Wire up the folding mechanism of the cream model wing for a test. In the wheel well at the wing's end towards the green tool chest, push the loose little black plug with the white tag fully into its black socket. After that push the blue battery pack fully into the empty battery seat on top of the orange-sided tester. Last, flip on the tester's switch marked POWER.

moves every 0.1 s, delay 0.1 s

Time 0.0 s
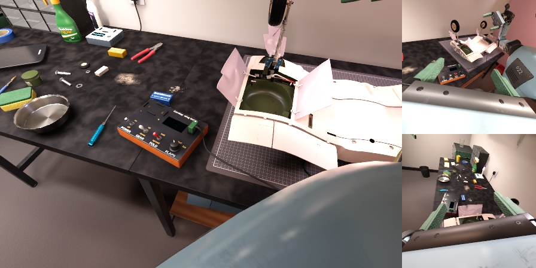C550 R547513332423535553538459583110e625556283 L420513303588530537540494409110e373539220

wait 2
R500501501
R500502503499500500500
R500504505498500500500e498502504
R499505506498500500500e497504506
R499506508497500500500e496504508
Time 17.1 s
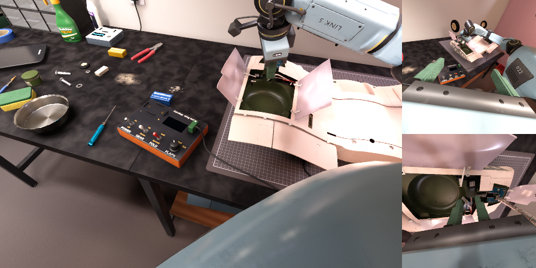C550 R547582371523594523497477597028e600545325 L420513303588530537540494409110e373539220

R499501501501518498500
R500500501500518498500e490494508
R499501500500518498500e491489508
R499500500500518498500e491485508
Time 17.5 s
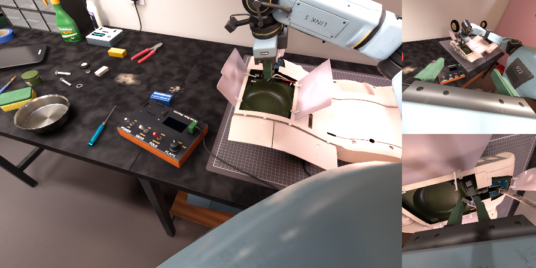C550 R547582372533593516525475594028e595545329 L420513303588530537540494409110e373539220

R499500500500518498500e490486508
R499500500501518498500e491486507
R499500500501517497500e490487507
R499500500500517498500
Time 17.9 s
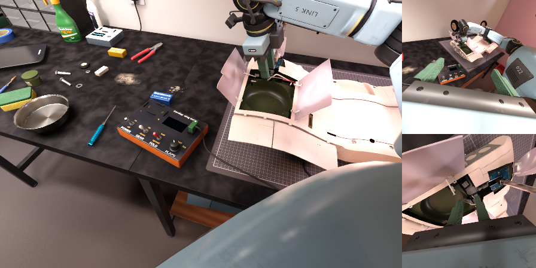C550 R547582372540592507548473583028e591538332 L420513303588530537540494409110e373539220

R498500500500518498500
R498500500500518498500
R498499500501517498500
R498500499501515498500
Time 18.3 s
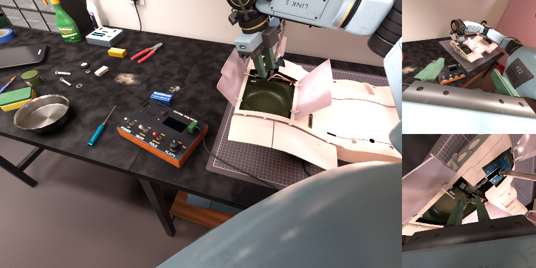C550 R546582372543590496567470568028e587535334 L420513303588530537540494409110e373539220

R498500499500513498500
R499500500500510499500
R500500500500506499500
R500500500500503500500
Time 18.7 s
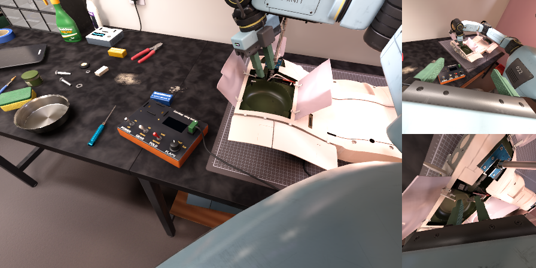C550 R545582372544589489578468554028e584532336 L420513303588530537540494409110e373539220

hold
R500501500500500500500
R500501500
hold
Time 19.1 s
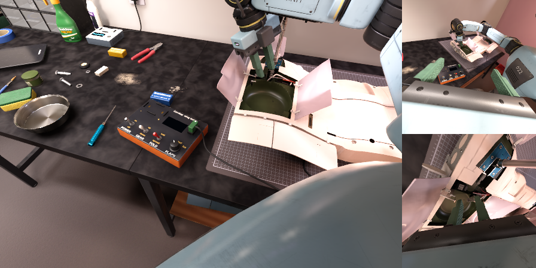C550 R545582372544589488578468553028e584532336 L420513303588530537540494409110e373539220

hold
R501501500502501499500e500496500 Le500500500
R502503499503501497500e501493499
R503504499504501496500
R503505499504502496500
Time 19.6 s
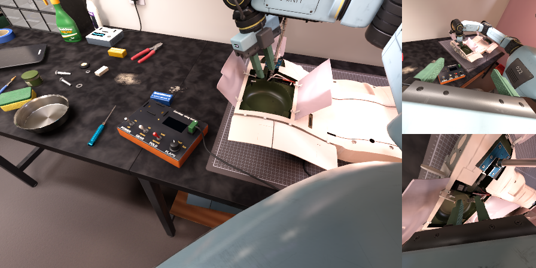C550 R546583371546588490578465552028e584530336 L420513303588530537540494409110e373539220

R503505499e501497499
R503505499e502496499
R503504500e502497499
R503504500e500497500
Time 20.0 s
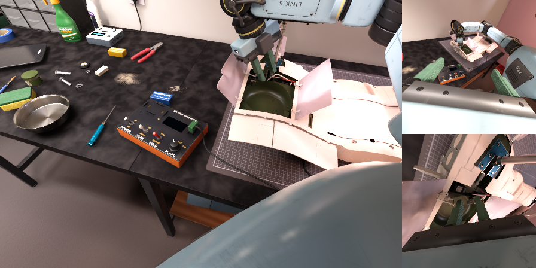C550 R547585371549587493578460549028e584529336 L420513303588530537540494409110e373539221

R502505500e501495499
R502504499
hold
hold
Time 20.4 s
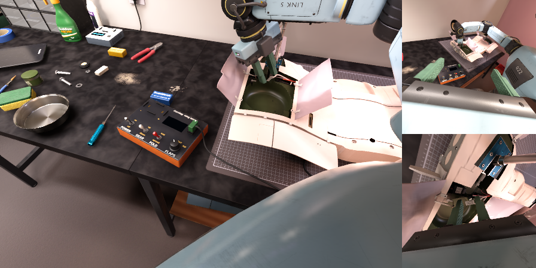C550 R548586371549587493577460549028e585528335 L420513303588530537540494409110e373539221

hold
hold
hold
R499499500
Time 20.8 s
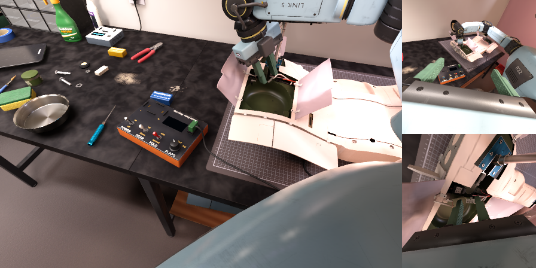C550 R548586371549587493578460549028e585528335 L420513303588530537540494409110e373539221

R498497501e497493501
R497495501
R497495500
R497496500e498494500
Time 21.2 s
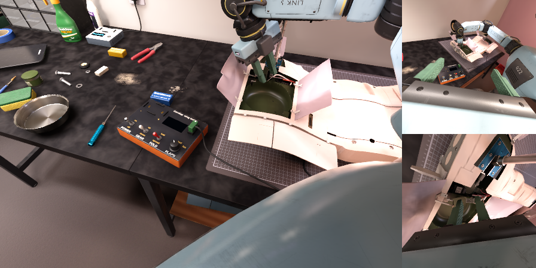C550 R548585371549587493578461549028e584526336 L420513303588530537540494409110e373539221

R498496500e498492500
R499497500
hold
hold
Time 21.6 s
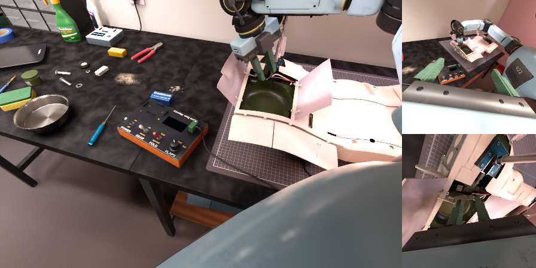C550 R547584371549587493578460549028e583524336 L420513303588530537540494409110e373539221

hold
R500501501503501500497
R500502502506501501500
R501504504509501502500
R501504505512501503500
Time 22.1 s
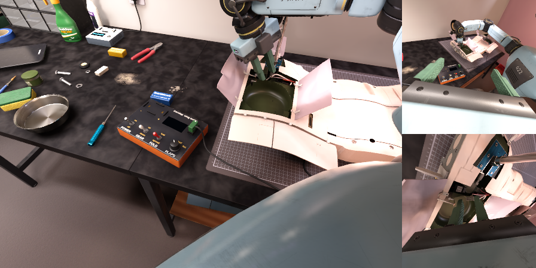C550 R547584371549587495578459547025e584524335 L420513303588530537540494409110e373539221

R501504505514501503500
R501504505513501502500
R501503504510501502500
R501502503506501501500
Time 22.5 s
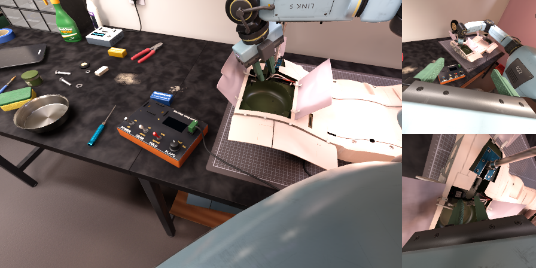C550 R547586374545588512580454538025e589525333 L420513303588530537540494409110e373539221

R501502502503501501500
hold
hold
hold
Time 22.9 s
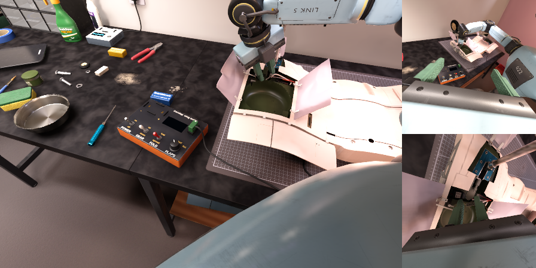C550 R547586374544588517582453534025e590525332 L420513303588530537540494409110e373539221

hold
R501496499
R501492498
R500491497501501501500
R499493497502504502500
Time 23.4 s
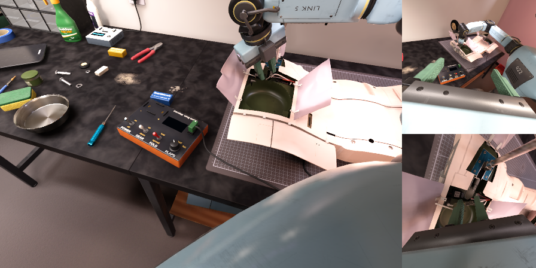C550 R547585374544588516582453534025e591525332 L420513303588530537540494409110e373539220

R499497498503507505500
R500500498504510507500
R500502498505512509500
R500502497506513510500
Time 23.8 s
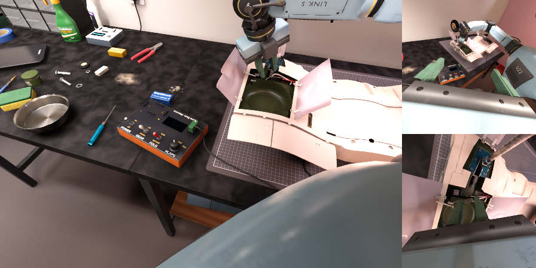C550 R547583373539590516587458524025e593525331 L420513303588530537540494409110e373539221

R499501497506513511500
R499501497506514511500
R500501498506514511500
R500501498507514511500
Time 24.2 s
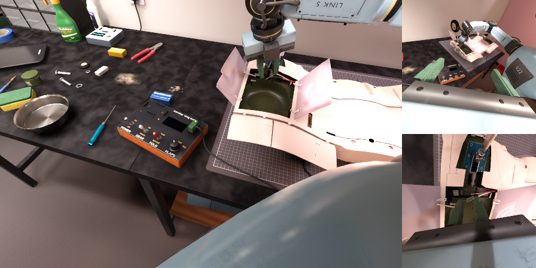C550 R547583372529594518595469505025e598526327 L420513303588530537540494409110e373539221

R500501498507514510500
R500501498506514510500
R499500498506514511500
R499500498506513511500
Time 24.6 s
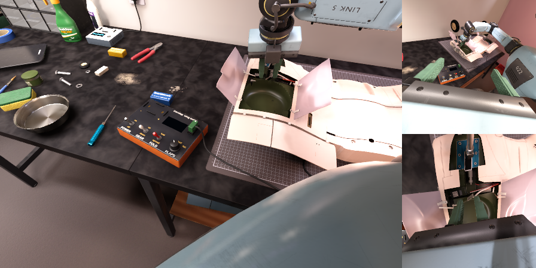C550 R547584371517596523597487479025e604528323 L420513303588530537540494409110e373539221

R500501498506513510500
R500501498506514510500
R500500499507514511500
R500500499507514511500
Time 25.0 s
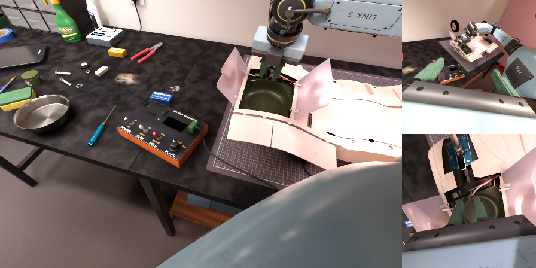C550 R547584370508595529591505460025e609530318 L420513303588530537540494409110e373539221

R501500498506514511500
R500500498506514511500
R500500499506513510500
R500500499506513510500
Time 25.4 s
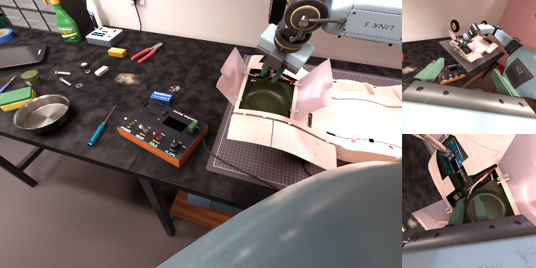C550 R547584369499593538579524443025e614531313 L420513303588530537540494409110e373539221

R501500499506513510500
R501500499506513510500
R501501499505511508500
R500501499504508506500
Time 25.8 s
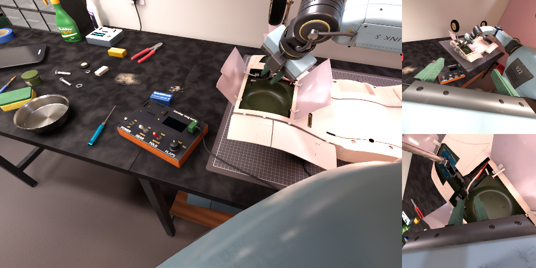C550 R547584369494588547561540432025e617533308 L420513303588530537540494409110e373539221

R500504502502504503500
R500508504501502502500
R499509506
R499507505500500500500
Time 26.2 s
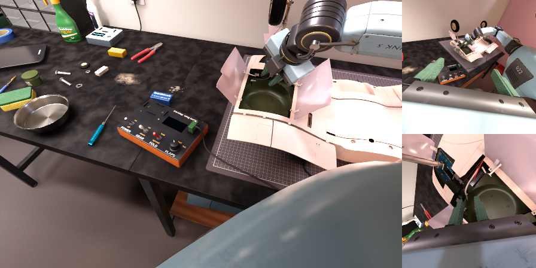C550 R547585369492586550554546429025e618533307 L420513303588530537540494409110e373539221

R500504503
hold
hold
hold
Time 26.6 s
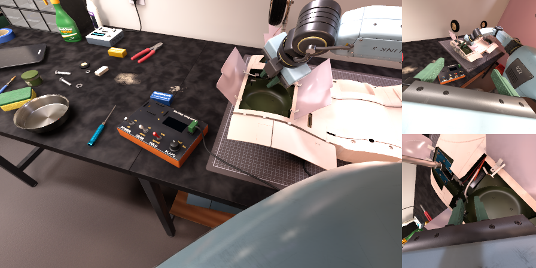C550 R547588371492586550553546429025e618533308 L420513303588530537540494409110e373539221

R499500500499500498496
R498500501498500496500
R498499502498500496496
R498499501499500497500
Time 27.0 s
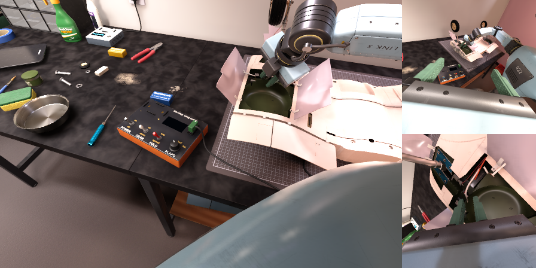C550 R546588371495587549555543428017e616533310 L420513303588530537540494409110e373539221

R500500500499500498496
R500500500
R500500500500500500497
hold
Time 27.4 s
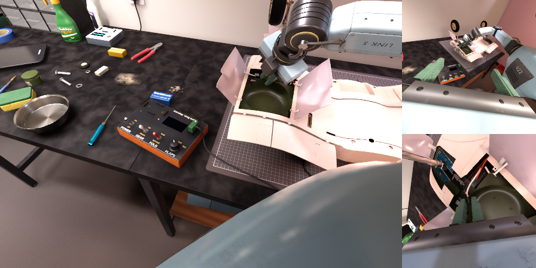C550 R546588371497588548556541428010e615533312 L420513303588530537540494409110e373539221

R500500500500500500497
hold
R500500500500498501497
R500499499499495502500
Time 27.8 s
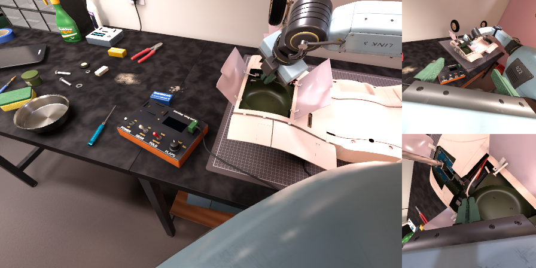C550 R546588371497588548556541428000e615533312 L420513303588530537540494409110e373539221

R500498498498492504500
R500497498497489505500
R501497497496486506500
R501497497496484507500
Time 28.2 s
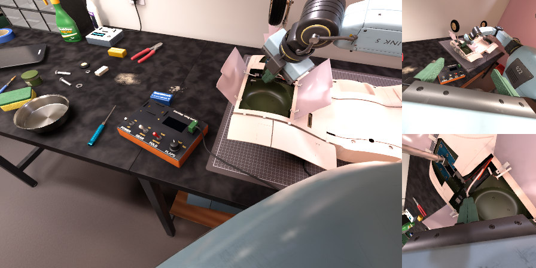C550 R546587370485589544563542435000e618533308 L420513303588530537540494409110e373539221

R500496497497484507500
R500496497497484506500e506505490 Le501500500
R501497498499483504500
R500499500501482503500
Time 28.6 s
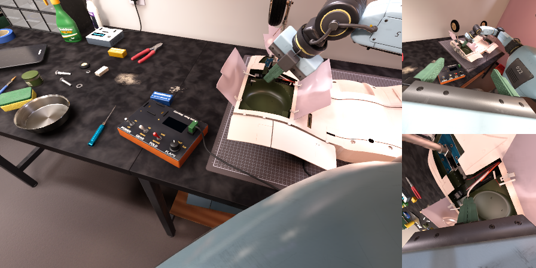C550 R547586369468589533572546448000e621535302 L420513303588530537540494409110e373540221

R501501499501482503500
R500499499501482503500
R501499500501482502500
R501499500501482502500
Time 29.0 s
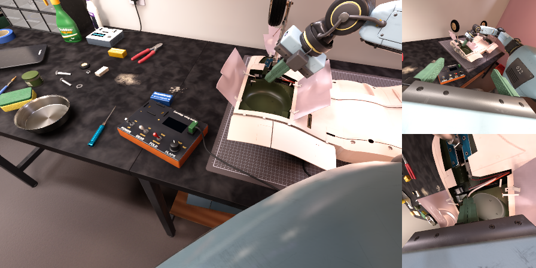C550 R547585369456587525581550470000e622535300 L420514303588530537540494409110e373540221

R501499499501482502500
R501499499501482502500
R501500499501482503500
R501500499501482503500
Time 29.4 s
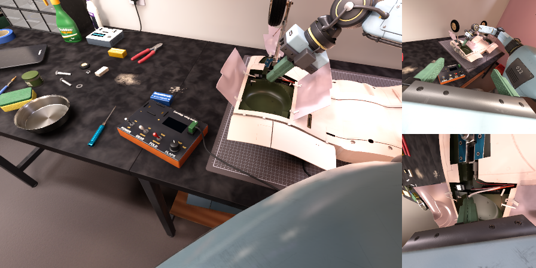C550 R548585369449585513585553492000e622535302 L420514303588530537540494409110e373540221

R501499499501482502500
R501499498501482502500
R501499498501484502500
R501499499501487502500
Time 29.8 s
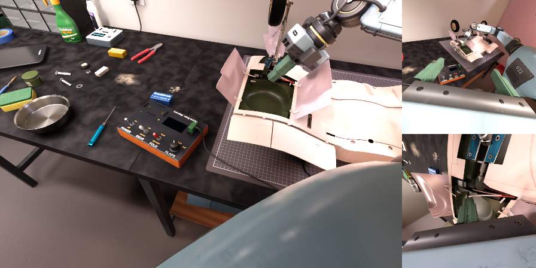C550 R549585368444583499582556514000e620534305 L420514303588530537540494409110e373540221

R501500500501491501500
R500500500500494501500
hold
R500500500500499500500
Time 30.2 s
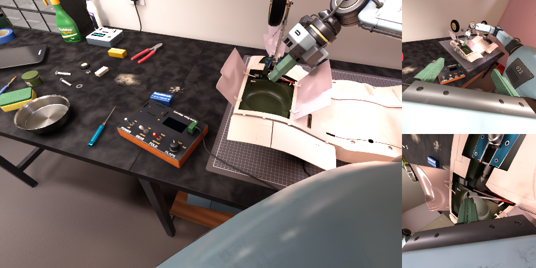C550 R549585368443582492578557525000e618534307 L420514303588530537540494409110e373540221

hold
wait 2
R500498500500500501500
R500496499499501503500
R501494499498501504500
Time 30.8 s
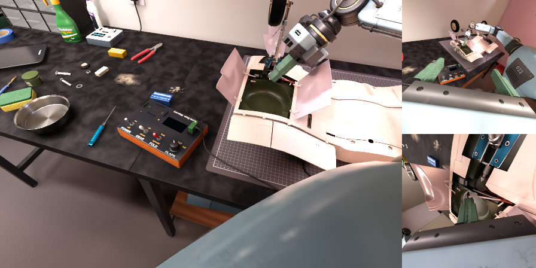C550 R549585368443582492578557525000e618534307 L420514303588530537540494409110e373540221

R501493499498501505500
R500494500499501504500
R500495500499501503500
hold
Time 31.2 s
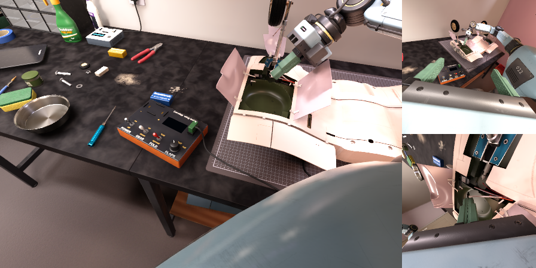C550 R550583368438578491575562522000e619534306 L420514303588530537540494409110e373540221

R499498500500500501528
hold
hold
hold
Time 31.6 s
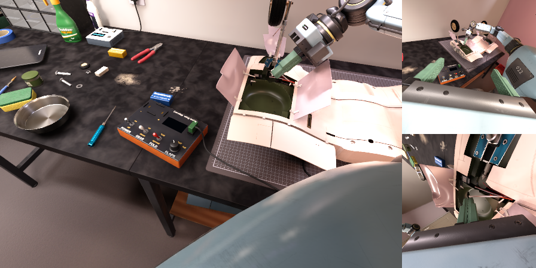C550 R550582368437577491574564521000e619534306 L420514303588530537540494409110e373540221

hold
hold
hold
hold
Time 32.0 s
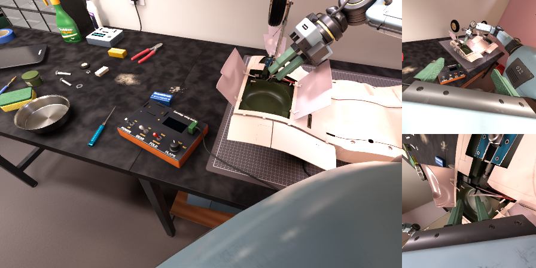C550 R550582368436577491574564521028e619534306 L420514303588530537540494409110e373540221

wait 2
R500498499500500499497
R500495497501500497500
R499496497504499494500
R498499498506499491500
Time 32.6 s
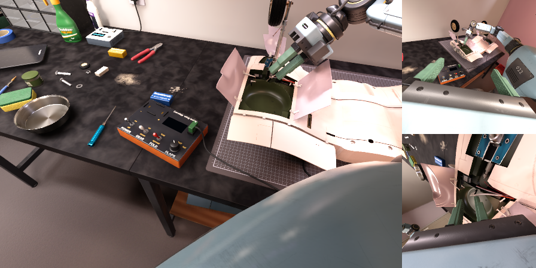C550 R550581367438578492575562521025e619534305 L420514303588530537540494409110e373540221

R498501498507498489500
R498501498509498487500
R498500498510498485500
R498499498510498485500
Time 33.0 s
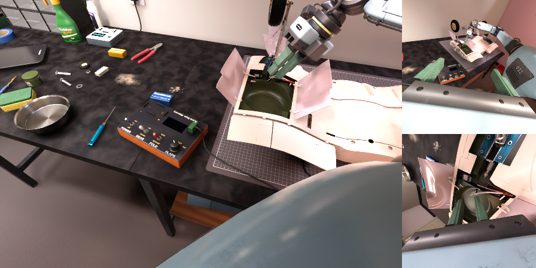C550 R549581366451587499583547530025e619533305 L420514303588530537540494409110e373540221

R498500498510498485500
R498500498509499485500
R499500498509499485500
R499500499508498484500
